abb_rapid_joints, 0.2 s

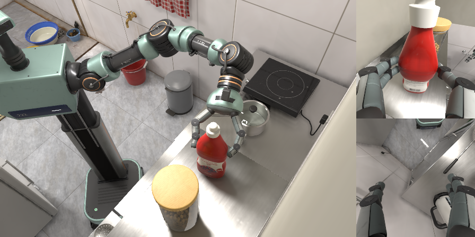R joints 57 0 58 0 -116 -90, 657 -236 1214, 0 0 -100, 0 100 0, 126, tips 0 -75 146, 12 74 147, -12 74 147. L joints 6 115 59 -17 67 -147, 529 614 1637, 83 -38 -40, -42 -91 0, 71, tips 0 48 145, 12 -40 147, -12 -40 147. Torso joints 937. Camera 874 531 2272, -57 1 -82, 11 99 -7
T_ROB_R: MoveAbsJ [57.4,0.1,58.4,0.0,-115.8,-90.0], vmax, fine, tool0;
T_ROB_R: g_MoveTo 126.1;
T_ROB_R: Set_thumb [0.0,-74.9,145.6];
T_ROB_R: Set_index [11.5,73.6,146.7];
T_ROB_R: Set_middle [-11.5,73.6,146.7];
T_ROB_L: MoveAbsJ [6.0,115.3,58.5,-17.1,67.3,-146.9], vmax, fine, tool0;
T_ROB_L: g_MoveTo 71.0;
T_ROB_L: Set_thumb [0.0,48.3,145.3];
T_ROB_L: Set_index [11.5,-39.6,146.5];
T_ROB_L: Set_middle [-11.5,-40.0,146.5];
Set_torso [937.2];

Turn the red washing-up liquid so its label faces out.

T_ROB_R: MoveAbsJ [57.3,0.1,58.5,0.1,-115.8,-90.0], vmax, fine, tool0;
T_ROB_L: MoveAbsJ [-4.0,118.6,49.3,-3.3,77.2,-157.8], vmax, fine, tool0;
T_ROB_L: g_MoveTo 56.1;
T_ROB_L: Set_thumb [0.0,26.6,142.6];
T_ROB_L: Set_index [11.5,-22.4,143.7];
T_ROB_L: Set_middle [-11.5,-22.8,143.6];
